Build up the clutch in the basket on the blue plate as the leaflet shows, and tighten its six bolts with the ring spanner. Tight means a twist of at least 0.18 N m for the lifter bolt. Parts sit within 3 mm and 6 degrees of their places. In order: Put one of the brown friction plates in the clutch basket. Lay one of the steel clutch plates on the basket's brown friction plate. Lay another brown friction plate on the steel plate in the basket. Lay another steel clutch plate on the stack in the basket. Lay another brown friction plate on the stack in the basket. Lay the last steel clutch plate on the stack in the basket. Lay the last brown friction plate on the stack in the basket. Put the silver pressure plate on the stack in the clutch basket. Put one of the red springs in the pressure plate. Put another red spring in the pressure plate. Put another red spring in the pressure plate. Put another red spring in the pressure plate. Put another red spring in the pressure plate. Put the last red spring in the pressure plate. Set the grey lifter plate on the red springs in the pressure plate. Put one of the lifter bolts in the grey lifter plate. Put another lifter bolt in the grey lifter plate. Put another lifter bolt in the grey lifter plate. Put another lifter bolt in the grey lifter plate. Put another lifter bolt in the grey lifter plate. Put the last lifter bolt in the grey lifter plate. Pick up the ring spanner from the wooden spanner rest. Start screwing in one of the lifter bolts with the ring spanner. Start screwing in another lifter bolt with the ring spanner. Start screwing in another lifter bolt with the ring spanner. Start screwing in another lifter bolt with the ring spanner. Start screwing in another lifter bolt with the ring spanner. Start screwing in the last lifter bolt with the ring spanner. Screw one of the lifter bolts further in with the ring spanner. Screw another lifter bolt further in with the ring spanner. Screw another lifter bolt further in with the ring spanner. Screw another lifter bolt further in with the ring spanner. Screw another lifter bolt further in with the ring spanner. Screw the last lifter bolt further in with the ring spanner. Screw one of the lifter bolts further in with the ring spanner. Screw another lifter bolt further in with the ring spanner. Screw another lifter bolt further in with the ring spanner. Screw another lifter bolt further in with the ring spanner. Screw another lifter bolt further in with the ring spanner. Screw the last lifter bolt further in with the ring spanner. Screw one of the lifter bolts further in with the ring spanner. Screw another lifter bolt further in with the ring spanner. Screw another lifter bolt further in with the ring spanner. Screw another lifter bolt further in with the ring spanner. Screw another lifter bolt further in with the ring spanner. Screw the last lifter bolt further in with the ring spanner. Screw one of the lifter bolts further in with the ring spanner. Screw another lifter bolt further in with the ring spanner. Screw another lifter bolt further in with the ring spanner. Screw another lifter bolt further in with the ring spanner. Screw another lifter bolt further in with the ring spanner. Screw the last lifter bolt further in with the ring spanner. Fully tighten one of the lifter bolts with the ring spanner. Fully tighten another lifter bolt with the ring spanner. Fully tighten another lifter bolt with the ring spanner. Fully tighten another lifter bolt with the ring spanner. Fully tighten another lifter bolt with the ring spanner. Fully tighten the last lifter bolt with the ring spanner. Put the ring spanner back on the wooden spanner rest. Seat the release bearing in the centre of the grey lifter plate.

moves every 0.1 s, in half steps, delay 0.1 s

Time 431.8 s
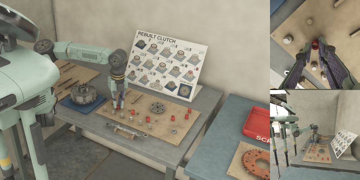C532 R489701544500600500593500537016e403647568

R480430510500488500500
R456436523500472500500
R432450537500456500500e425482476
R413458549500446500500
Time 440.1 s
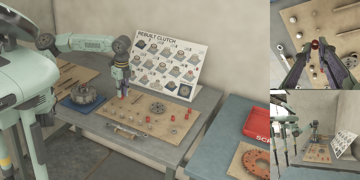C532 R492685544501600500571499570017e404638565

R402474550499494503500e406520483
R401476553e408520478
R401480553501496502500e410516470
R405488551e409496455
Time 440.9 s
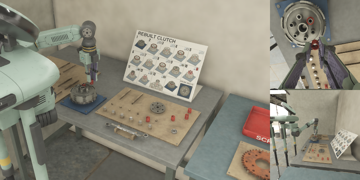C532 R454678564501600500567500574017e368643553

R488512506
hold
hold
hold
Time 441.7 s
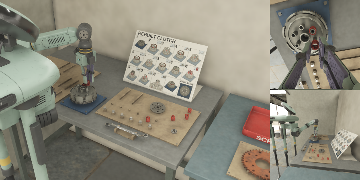C532 R451682566500600500567500574017e365645552

R500526500
R500522500
R500512500
R500504500
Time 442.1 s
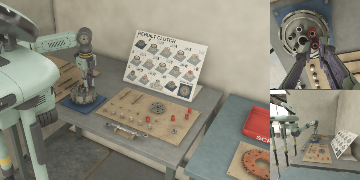C532 R451687566500600500567500574017e364648553

hold
hold
R500500500500500500510
R500500500500500500506
hold
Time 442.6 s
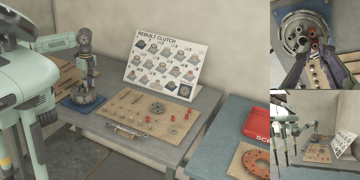C532 R451687566500600500567500574021e364648553

hold
R500492500
R500480500
R511474495500500500505
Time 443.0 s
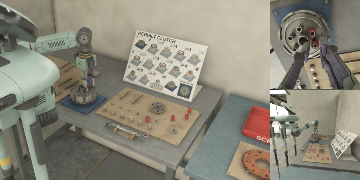C532 R451686566500600500567500574023e364648553

R528478484500504500500
R552488469501508502500
R575498457501514502500e568480532
R592506448500518500500e585484539
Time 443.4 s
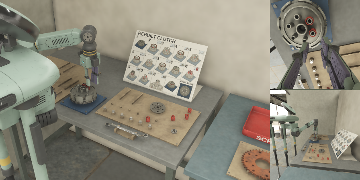C532 R460682560500600501571500570028e373642556

R598512445497518499500e592486538
R597512443499518498500e595482532
R597512443499520498500e599484526
R597512443500520500500e603486521
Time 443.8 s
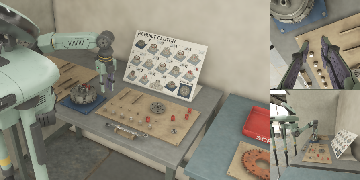C532 R480684549499600500580500560028e393639563

R598514445500520500500e608490517
R596514446501520497500
R595514444499520498500
R597514443499520498500
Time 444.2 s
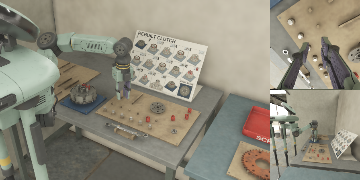C532 R498687539499600500587500549028e409637565

R598512445499520498500e614522500
R592512448501520497500e612540499
R585516452501518497500e601534491
R570524462499514498500
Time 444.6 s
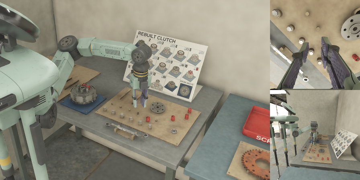C532 R519690526499600500594501535028e439642564

R547534474499510498500
R525538487
R509530495
R503518501
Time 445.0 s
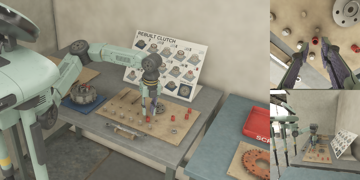C532 R526696522499600500595501531028e446644563

R500508500
hold
hold
hold
R498510501
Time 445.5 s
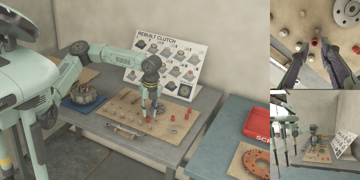C532 R526698522500600500595500531028e446645563

R498520501
R500524500
R500518500
R500510500
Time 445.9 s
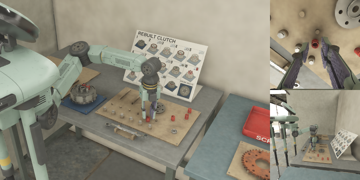C532 R526701522500600500595500531028e445646563

hold
hold
R500500500500500500484
hold
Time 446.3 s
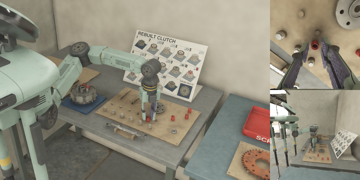C532 R526702522500600500595500531028e445647564

hold
hold
hold
hold
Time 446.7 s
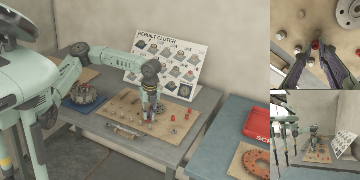C532 R526702522500600500595500531017e445647564

hold
hold
R500498500
R500484500
R500468500
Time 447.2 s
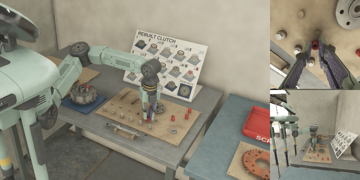C532 R526702522500600500595500531016e445647564

R495446503500502500500
R482436509500504500500
R456444520500510500500
R430460534501514502500e433496519
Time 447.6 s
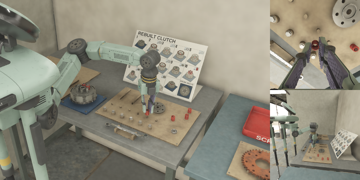C532 R523691524500600500596500529016e444643563

R414474542501518502500
R403478548501520502500
R401480549498522501500
R399482549499522503500
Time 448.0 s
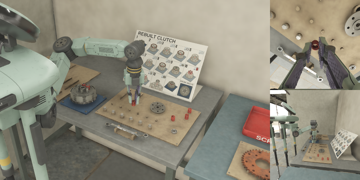C532 R505685532501600501599499516016e427642567

R403482548499522503500
R401480549501522502500e391502493
R399478549501522502500e386496484
R400480547501522502500e386484471
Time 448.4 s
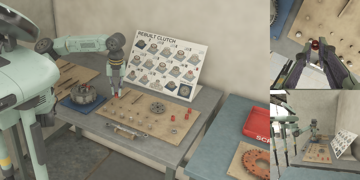C532 R485681542501600500600499501016e405645568

R403484548499520503500e389494467
R403486548499518503500e392490457
R407490546500516500500e401500456
R413494540500514500500e409492450
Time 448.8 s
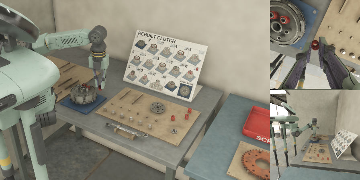C532 R465678552500600500599500487016e382644561

R428500535501510502500e429498458
R447504527501508502500e451506471
R468508516e471508483
R484510508e484496486
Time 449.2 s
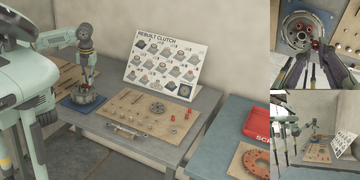C532 R452678558500600500598500480016e366644553

R495508503501502502500e494492492
hold
hold
hold
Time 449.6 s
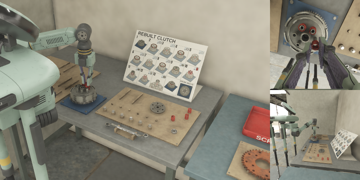C532 R450679559500600501598500478016e364643551

R500508500
R500518500
R498528501
R500530500
R500526500
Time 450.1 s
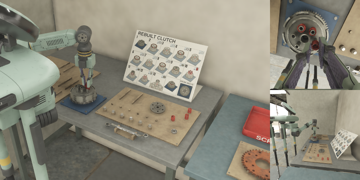C532 R450683559500600500598500479016e364645551

R500520500
R500512500
hold
hold
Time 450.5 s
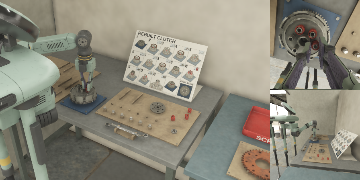C532 R450687559500600500598500479016e363647552

hold
R500500500500500500510
R500500500500500500507
hold
hold
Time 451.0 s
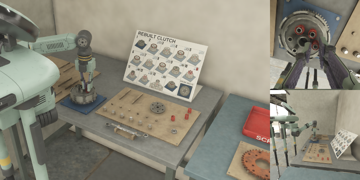C532 R450687559500600500598500479020e363647552

R500492500
R500478500
R512472496500500500505
R531478491500502500500
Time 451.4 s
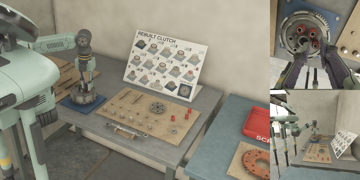C532 R450685559500600501598500479023e363646552

R558490481500506500500
R585500472500512500500
R601504468500514500500
R607508467500516500500
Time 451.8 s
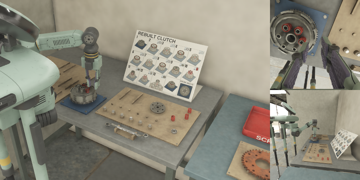C532 R461682556500600500597500475028e373641556

R606510466499516498500
R608510465499516498500e609492529
R609510467499514498500
R605510468499514498500e614516525
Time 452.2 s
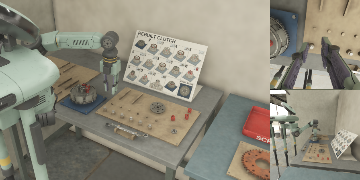C532 R483684549499600500593501464028e395637563

R606510466501516497500e617528523
R608512465501516497500e621526512
R607512467502516499500
R607510467499516498500
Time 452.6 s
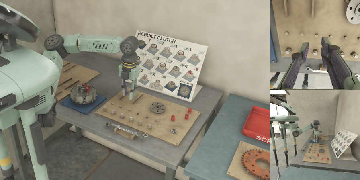C532 R505686542499600500589501454028e420640567

R607510467499516498500
R609510467501516497500
R609510467502516499500
R604510467501514497500
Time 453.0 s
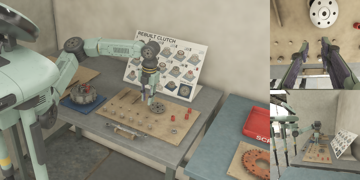C532 R527688535499600500583501444028e443641562

R601512468501514497500
R595512471501514497500
R578520478501512497500
R554534486501508497500
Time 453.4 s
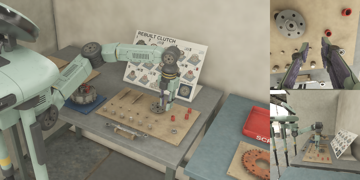C532 R550691527499600500576501435028e466644551

R529538494
R511530499
R501518502
hold
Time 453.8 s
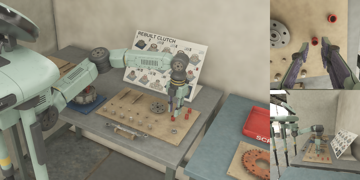C532 R556697525500600500574500433028e470647550

hold
hold
R500510500
R500520500
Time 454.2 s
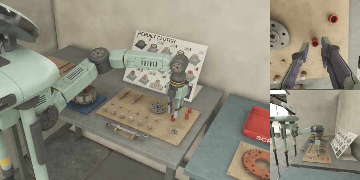C532 R556698526500600500574500433028e469648550

R500524500
R500518500
R500510500
hold
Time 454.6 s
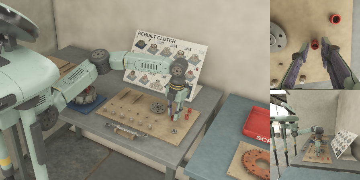C532 R556702526500600500574500433028e469649551

hold
R500500500500500500484
hold
hold
hold
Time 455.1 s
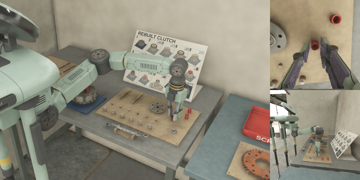C532 R556702526500600500574500433021e469650551

hold
hold
R500500500500500500495
hold
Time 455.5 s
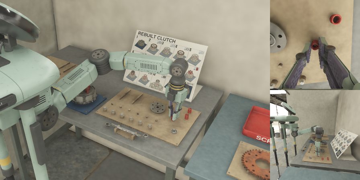C532 R556702526500600500574500433016e469650551

R500490500
R500474500
R496454500500502500500
R486438503
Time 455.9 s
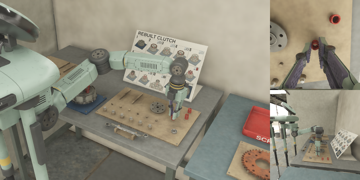C532 R556700526500600500574500433016e469649551

R463440510500506500500
R431456520498510501500
R404474527499514503500e416490550
R392484531499514503500
